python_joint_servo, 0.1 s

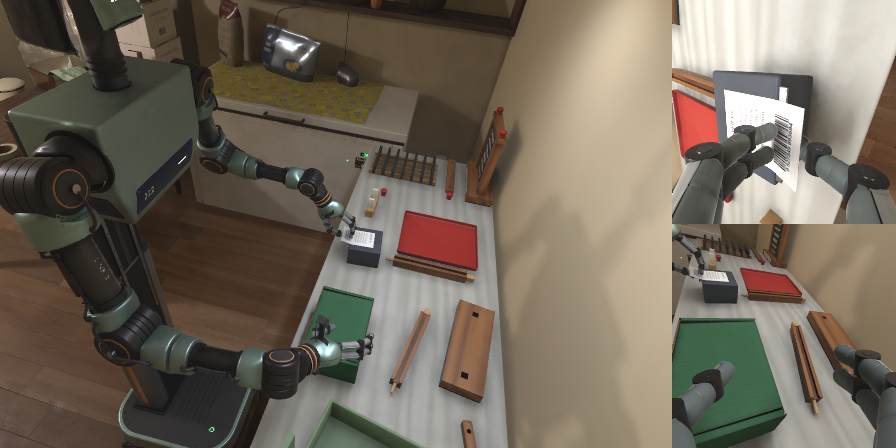R joints 12 8 85 67 -67 0, 591 -110 1025, 46 78 -42, 88 -35 31, 89, tips 0 -54 146, 12 52 147, -12 52 147. L joints -9 25 100 20 -55 9, 503 372 907, 57 3 -82, -82 -4 -57, 14, tips 0 16 145, 12 -14 147, -12 -16 146. Torso joints 872. Base. Camera 613 -658 1831, -11 75 -65, 97 21 8
right.servo_j([0.207, 0.147, 1.483, 1.177, -1.164, -0.005])
right.gripper.move(0.089)
right.move_thumb(0.000, -0.054, 0.146)
right.move_index(0.012, 0.052, 0.147)
right.move_middle(-0.012, 0.052, 0.147)
left.servo_j([-0.165, 0.442, 1.742, 0.347, -0.955, 0.149])
left.gripper.move(0.014)
left.move_thumb(0.000, 0.016, 0.145)
left.move_index(0.012, -0.014, 0.147)
left.move_middle(-0.012, -0.016, 0.146)
torso.move(0.872)
base.move(0.000, 0.000, 0.000)

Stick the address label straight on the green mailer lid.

right.gripper.move(0.090)
right.move_thumb(0.000, -0.055, 0.146)
right.move_index(0.012, 0.053, 0.147)
right.move_middle(-0.012, 0.053, 0.147)
left.servo_j([-0.174, 0.451, 1.757, 0.350, -0.960, 0.158])
left.gripper.move(0.005)
left.move_thumb(0.000, 0.012, 0.145)
left.move_index(0.012, -0.009, 0.147)
left.move_middle(-0.012, -0.012, 0.146)
